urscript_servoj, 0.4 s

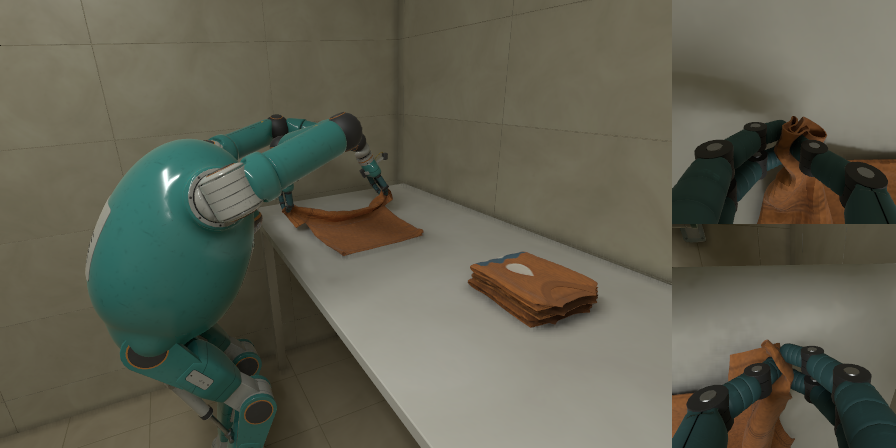R joints 135 18 -85 104 88 -59 28, 326 221 86, 10 36 -93, -2 93 36, 0, tips 0 -8 146, 12 4 148, -12 6 146. L joints 120 62 -93 83 -102 61 -37, 709 223 81, 50 5 -87, 1 -100 -5, 0, tips 0 10 145, 12 -4 147, -12 -3 147. Torso joints 375. Base. Camera -21 -1042 490, 36 87 -34, 91 -40 -5
servoj([2.3573, 0.3194, -1.4851, 1.8179, 1.5427, -1.0367, 0.4961]) # right
rq_move(255) # right
set_thumb([0.000, -0.008, 0.146]) # right
set_index([0.012, 0.004, 0.148]) # right
set_middle([-0.012, 0.006, 0.146]) # right
servoj([2.0910, 1.0833, -1.6294, 1.4437, -1.7884, 1.0659, -0.6408]) # left
rq_move(255) # left
set_thumb([0.000, 0.010, 0.145]) # left
set_index([0.012, -0.004, 0.147]) # left
set_middle([-0.012, -0.003, 0.147]) # left
set_torso([0.375])
set_base([0.000, 0.000, 0.0000])

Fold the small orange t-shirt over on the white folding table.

servoj([2.3627, 0.3052, -1.5121, 1.7961, 1.5558, -1.0176, 0.4832]) # right
set_thumb([0.000, 0.020, 0.129]) # right
set_index([0.012, -0.018, 0.135]) # right
set_middle([-0.012, -0.014, 0.136]) # right
servoj([2.0840, 1.0820, -1.6430, 1.4429, -1.7897, 1.0471, -0.6360]) # left
set_thumb([0.000, -0.016, 0.131]) # left
set_index([0.012, 0.016, 0.136]) # left
set_middle([-0.012, 0.016, 0.136]) # left
